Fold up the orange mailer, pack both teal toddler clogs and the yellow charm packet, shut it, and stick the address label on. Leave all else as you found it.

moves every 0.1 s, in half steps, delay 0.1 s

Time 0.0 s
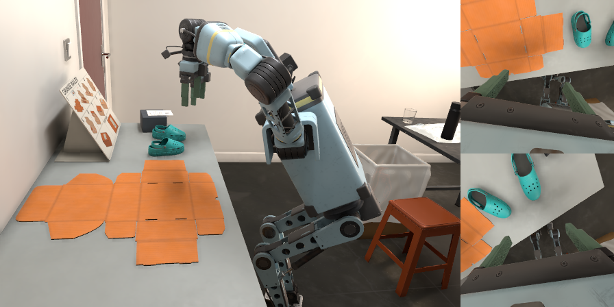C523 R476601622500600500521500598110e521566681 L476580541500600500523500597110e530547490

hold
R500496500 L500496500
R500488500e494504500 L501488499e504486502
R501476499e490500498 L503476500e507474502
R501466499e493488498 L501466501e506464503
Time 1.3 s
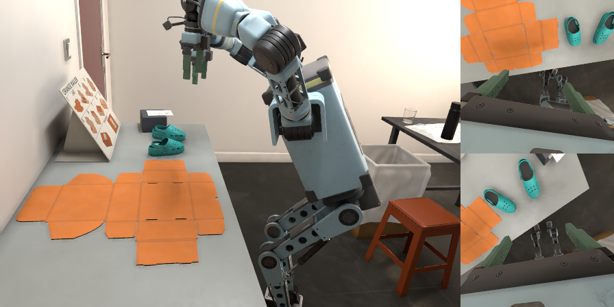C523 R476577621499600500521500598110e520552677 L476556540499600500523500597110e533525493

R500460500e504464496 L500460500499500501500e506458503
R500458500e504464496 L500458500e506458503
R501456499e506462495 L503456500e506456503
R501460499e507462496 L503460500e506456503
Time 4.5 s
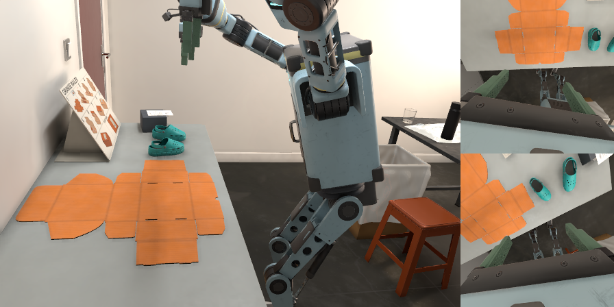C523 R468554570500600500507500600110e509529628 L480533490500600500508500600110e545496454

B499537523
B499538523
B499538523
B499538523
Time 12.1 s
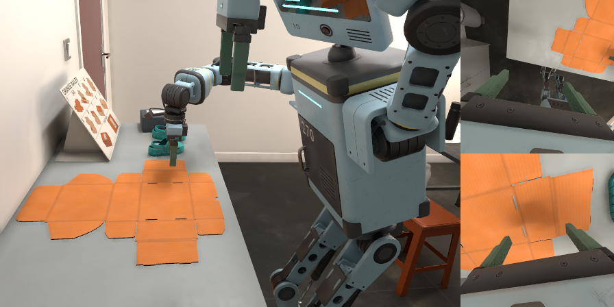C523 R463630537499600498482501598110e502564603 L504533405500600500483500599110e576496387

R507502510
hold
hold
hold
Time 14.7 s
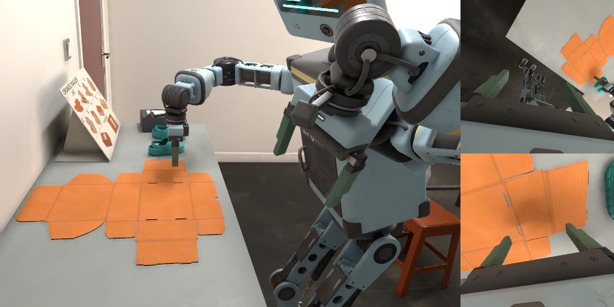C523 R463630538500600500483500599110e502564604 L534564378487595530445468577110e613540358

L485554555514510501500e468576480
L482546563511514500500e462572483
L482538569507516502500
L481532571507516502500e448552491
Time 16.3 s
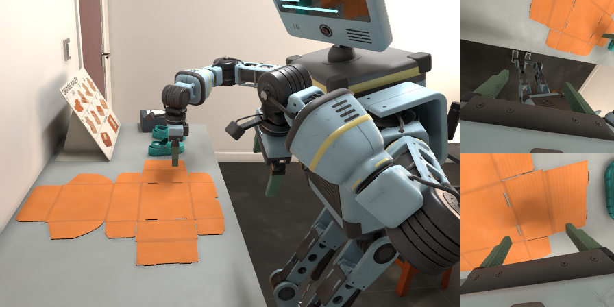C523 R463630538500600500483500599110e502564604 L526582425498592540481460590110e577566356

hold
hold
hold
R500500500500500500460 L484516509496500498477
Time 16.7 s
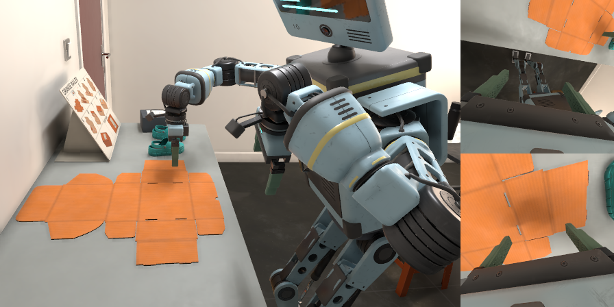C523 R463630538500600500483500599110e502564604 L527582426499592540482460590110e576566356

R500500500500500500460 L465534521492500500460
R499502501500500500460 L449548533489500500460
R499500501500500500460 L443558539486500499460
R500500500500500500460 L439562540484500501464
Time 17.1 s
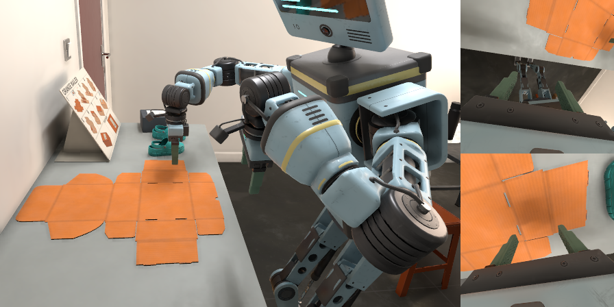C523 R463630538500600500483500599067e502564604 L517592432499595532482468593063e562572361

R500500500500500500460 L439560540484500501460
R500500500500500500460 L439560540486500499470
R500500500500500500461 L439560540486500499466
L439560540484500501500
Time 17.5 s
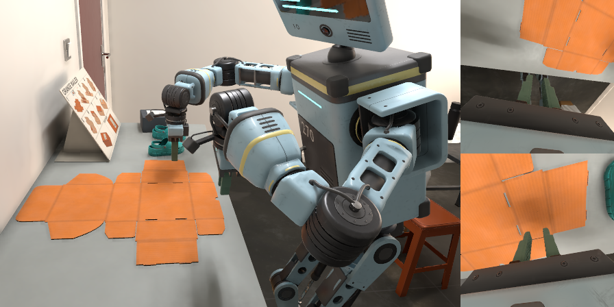C523 R463630538500600500483500599010e502564604 L503606441500598521482479596006e546578372

L440560539484500501500
L440560539484500501500
L439560540484500501500
L439558540486500499500
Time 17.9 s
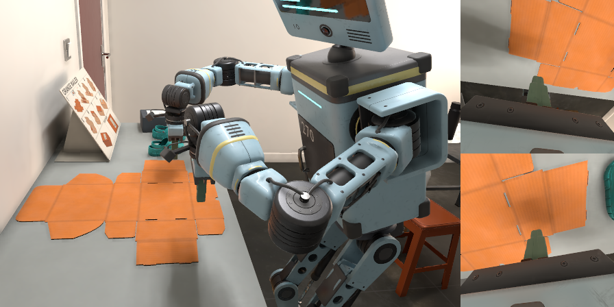C523 R463630538500600500483500599000e502564604 L489619450500600509482491598000e534583385

L440556539487500501500
L449550533489502502500
L462538524490500501500
L480520513
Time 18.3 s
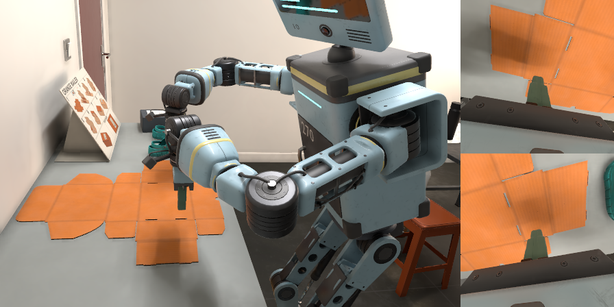C523 R463630538500600500483500599000e502564604 L478630457500600500483500599000e526585398

hold
L499500499
hold
R500506500 L500504500
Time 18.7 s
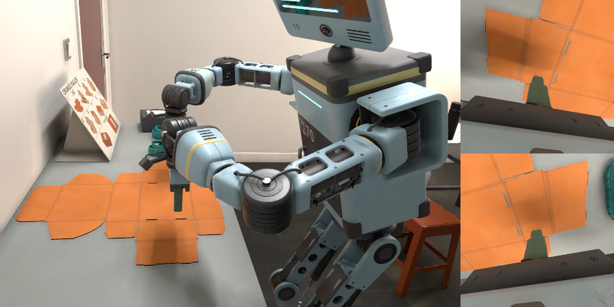C523 R463630538500600500483500598000e502564604 L477631458500600500483500598000e526585399

R500528500 L501526499
R500550500 L502550496e509516498
R500562503 L500560494500502500500e509520498
R500562503 L500560497e510522499
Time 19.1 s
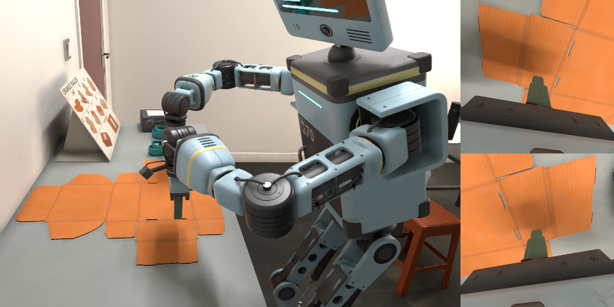C523 R463639538500600500483500599000e502568603 L477639457500600500483500599000e527589399

R501554501 L501552499
R500538500499500499500 L500538500
R500522500 L500522500
L500514500
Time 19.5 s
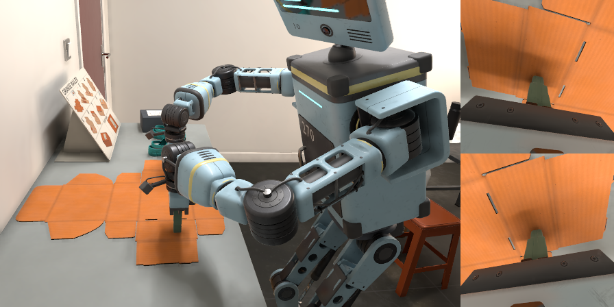C523 R463646539500600499483501599000e502572602 L478647457499600500483500599000e528592400

hold
hold
R503512492 L505510490
R508508482 L508506482
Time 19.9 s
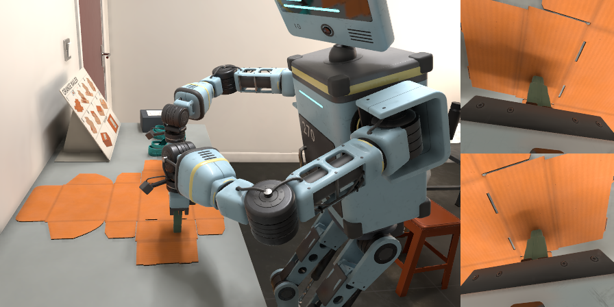C523 R463646538500600500483500599000e502572602 L478646457499600500483499599000e528592399

R516508467 L516506467
R520508460 L519506458
R519508461 L516506461
R514508471e492498483 L510506472
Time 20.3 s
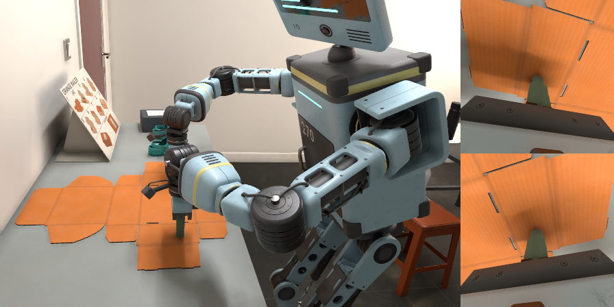C523 R466646532500600500483500599000e500573598 L481646450499600501483499599000e532592393

R509506483 L505504485
R506502492 L503500492
R504490496 L502488496
R506476500 L504474496
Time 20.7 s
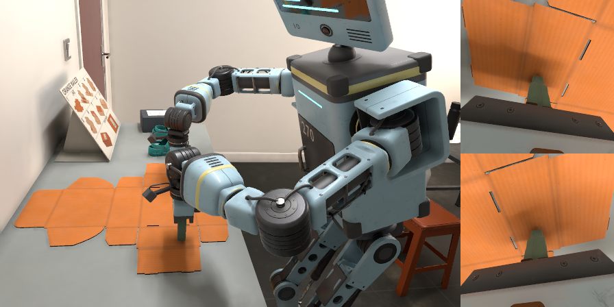C523 R467646530501600500483500599000e500572597 L482646448500600500483500599000e533591391

R525470521 L529468493
R548474540 L557476485
R557478548 L570478482
R559478549 L570478482
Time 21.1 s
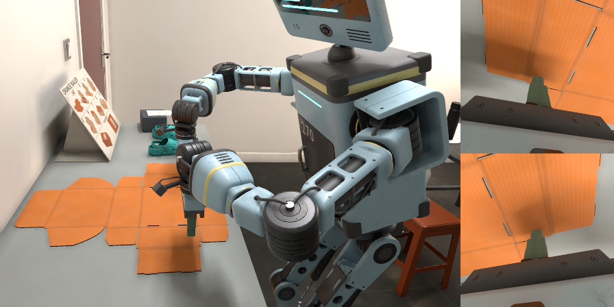C523 R476640537500600499483501599000e505569607 L492640446500600500483500599000e538590384

R557480551 L567480482500500500500e534488458
R552482545 L563482483
R533488527 L539488489
R511496509
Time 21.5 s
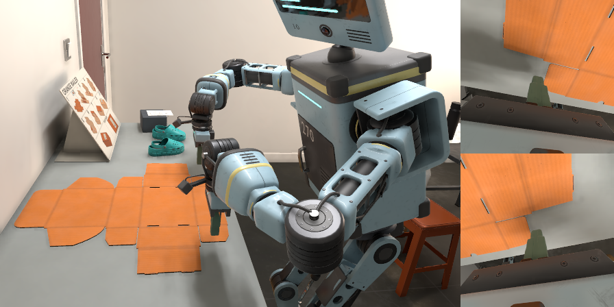C523 R486635546500600499483501599000e513567617 L505636442499600500483500599000e545588377

R500502500 L500502500
hold
hold
hold
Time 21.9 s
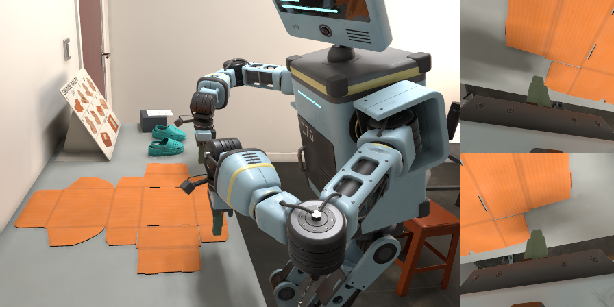C523 R486636546501600500483500599000e513567617 L505636442500600500483500599000e545588377

R499532496501500501500e493506493 L497532506
R496560493e489518485 L495562510
R498560491e491524484 L497562511
R502542490500502500500e492518486 L497542511
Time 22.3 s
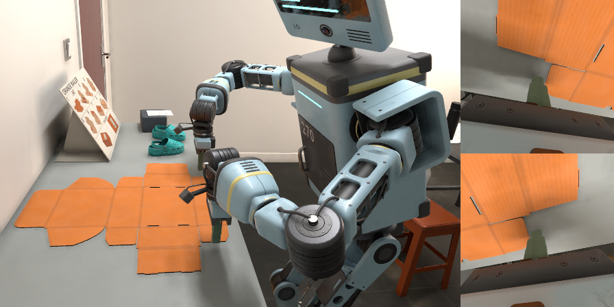C523 R486645545500600500483500599000e511570615 L504645444500600500483500599000e545592379

R505522487 L500522511
R503506486 L499508514
R504506483 L499506517
R504504483 L498504518
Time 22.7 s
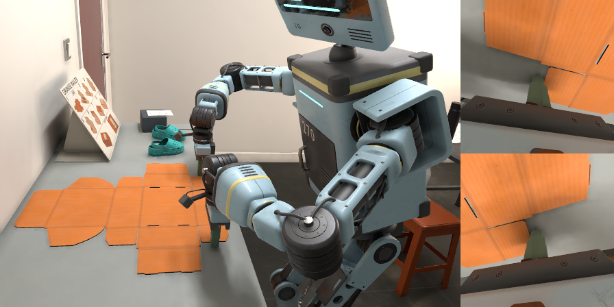C523 R486647543500600501484499599000e510571613 L504647446500600499483501599000e544593381

R502492485 L498492513
R502478490 L498478510
R502466487 L498466513
R504464483 L499464517
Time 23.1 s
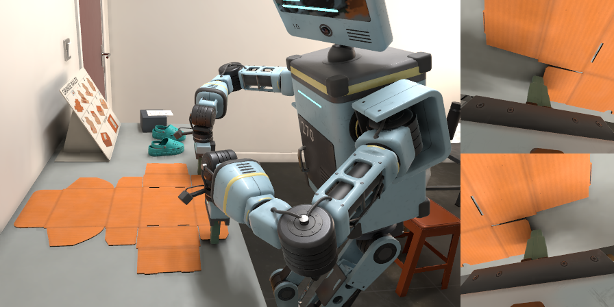C523 R486643542500600502484498599000e509570612 L503644447500600499483501599000e542592381

R505466479 L498466521
R504474480 L496474520
R501500499494498500500 L500498503506500500500
R498526518493498498500 L504526483507500502500
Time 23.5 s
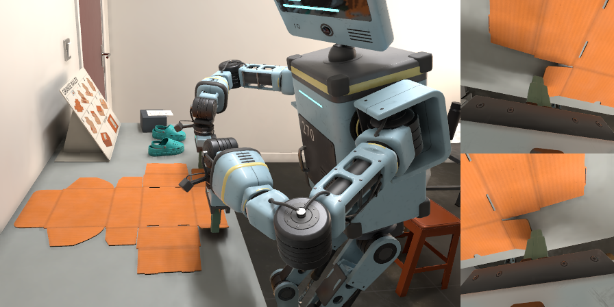C523 R487639540499600501483499599000e509568612 L503639448500600500483501599000e541591382

R498540521492500497500 L504540478508500503500
R498538513492500500500 L503538486510500502500
R501526499492500500500 L500526500508500500500
R502508487492500500500 L498508513507500502500
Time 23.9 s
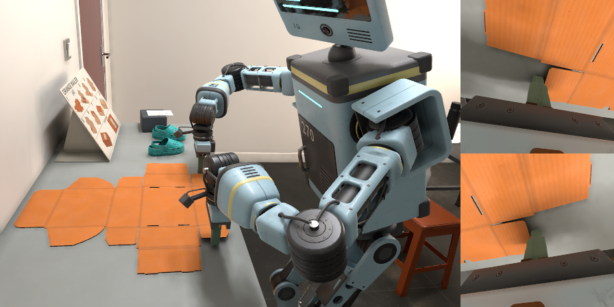C523 R487646543501600495483505598000e512572616 L504647446499600506483494598000e547594378

R501496486483500496500 L497496514517500504500
R502490487471500495500 L498490513529500505500
R504486483463500493500e531496534 L498486515537500507500
R505482479462500494500e530496530 L498484521538500506500
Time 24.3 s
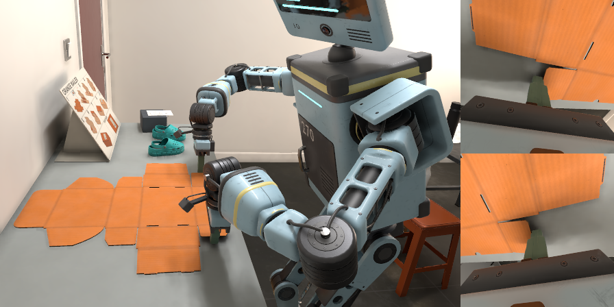C523 R487644540504597476484524596000e517572621 L503645448496597524483475596000e553594374

R505480476466500496500 L498482524535500506500
R505478473472500496500 L496478528528500507500
R506470468 L494470532514500503500
R507464463501500499500 L493462537499500499500e463490515
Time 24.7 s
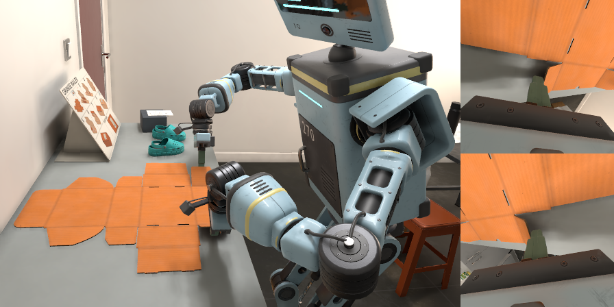C523 R488639536507591459485542590000e521571624 L503639453493591542485458589000e557595372

R508466449511500500500 L489466551490500498500e439490534
R510482434515500502500 L489482567485500498500
R511504430514500503500 L489502570486500497500
R511524435510500502500e452508436 L489522565489500497500
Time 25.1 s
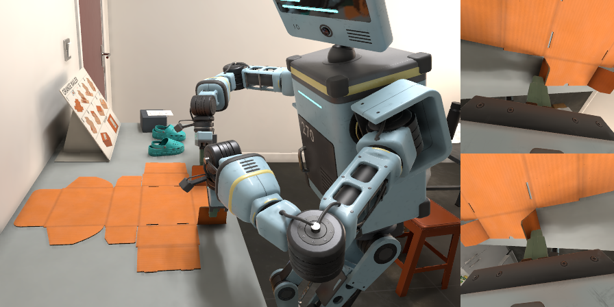C523 R490635523505595468484533593000e510571613 L500635466495594533484467593000e542595382

R509538448510500502500e460512439 L491538552490500498500
R506546462513500502500e467514446 L493546539489500500500
R507548478513500502500e475520455 L498550524487500498500
R502536490511500503500 L498536510487500498500
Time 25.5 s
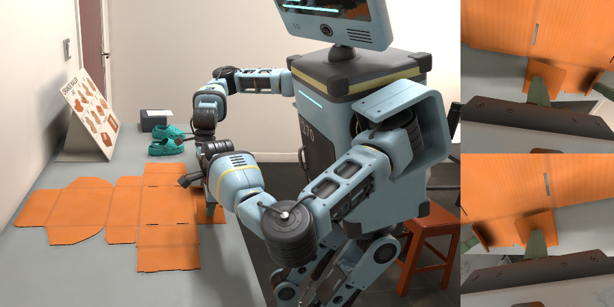C523 R491644514504597476484524596000e502574601 L499644475496597524484475596000e536598393

R500496497 L500496503
R499460499499500499500 L499456501503500500500
R492422500492500497500 L492422497508500500500
R481408506490500498500 L484408488510500502500
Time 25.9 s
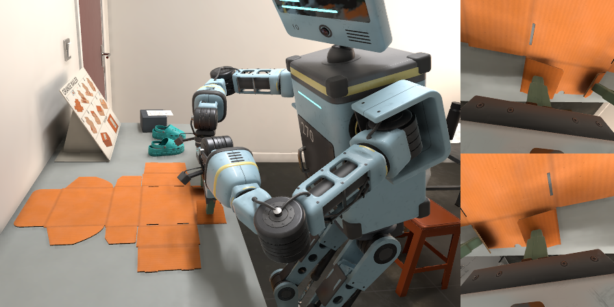C523 R491636513504597477484524596000e502571601 L498636475496597524484476596000e533595393

R454426518 L463426469504500502500
R427452527503500500500e500468503 L441452448496500498500e491456487
R407476531511500500500 L425476436489500497500
R401492534514500503500 L419492433486500497500
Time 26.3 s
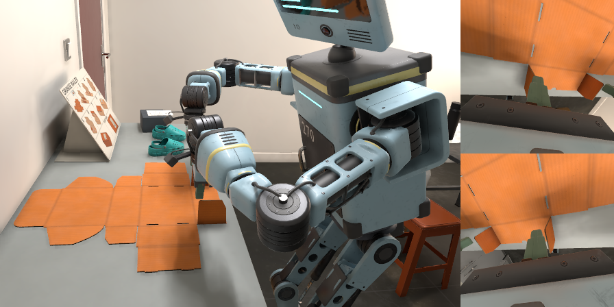C523 R476624519504598478484522596000e502564602 L486624465496598522483478596000e531586391

R404500537514500503500 L422500433486500497500
R402496538514500503500 L423498435487500498500
R401498537515500502500e480488461 L422500433485500498500
R401506537517500504500e479490454 L422506433485500498500
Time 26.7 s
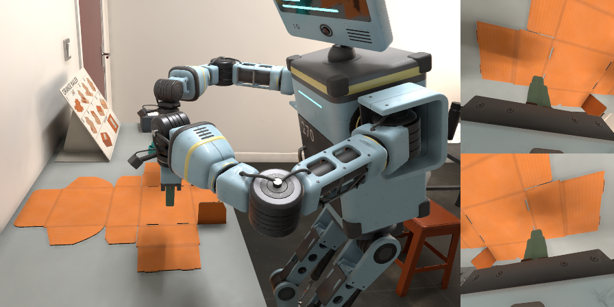C523 R454624527503599489483512598000e498563595 L468624450498599511483489598000e527581395

R405520536514500503500e481502450 L425520436487500498500
R411534533511500503500 L429534438489500500500
R418552532511500503500 L433552442489500500500
R427558527510500505500 L441558451490500498500
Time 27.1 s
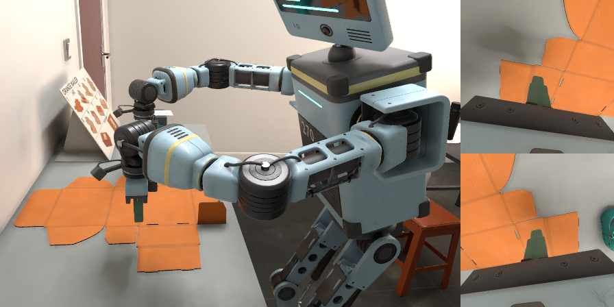C523 R434631535501600498483502599000e494565583 L452631436500600503483497599000e522579403

R455540517 L466538472
L489514491497500503500
hold
hold
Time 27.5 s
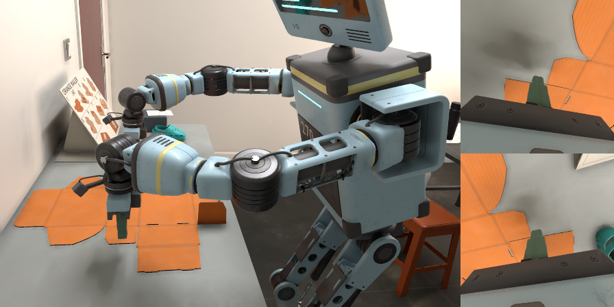C523 R429635537500600500483500599000e493568578 L447636432500600500483500599000e520579407

L499502499
hold
R497502500
R497502500
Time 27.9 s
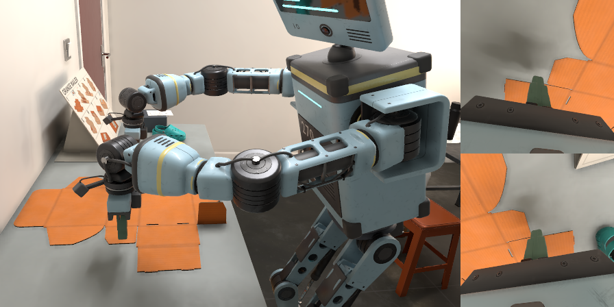C523 R429636537500600500483500599000e493568578 L447636432500600500483500599000e520579407

hold
hold
hold
R496530498 L494532511
R494558497 L489560521
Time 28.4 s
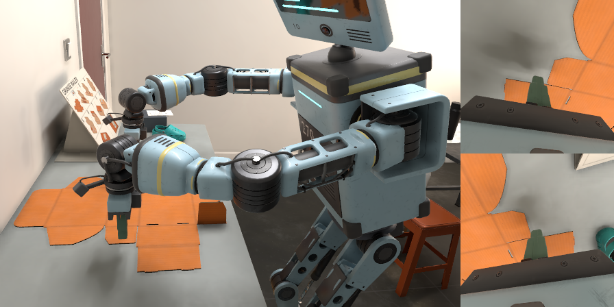C523 R428638537499600500483500599000e493570577 L447638433499600500483500599000e520580409

R496560493 L492562518
R496538490500498500500 L495540513500500500500
R502520487 L498520513
R503506486500500500500 L499508514
